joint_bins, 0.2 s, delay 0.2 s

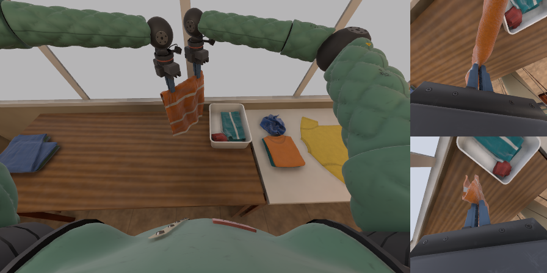R joints 94 22 -89 91 93 -92 -69, 813 42 431, -1 -1 -100, -68 -74 1, 5. L joints 109 45 -107 116 100 -81 26, 692 155 430, 0 0 -100, -67 -74 0, 5. Torso joints 843. Base. Head 0 52. Camera 143 3 794, 61 0 -80, 0 -100 0

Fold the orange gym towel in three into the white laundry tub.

128 129 128 121 128 128 101 0 127 118 129 122 130 129 149 0 130 128 128 128 128 128
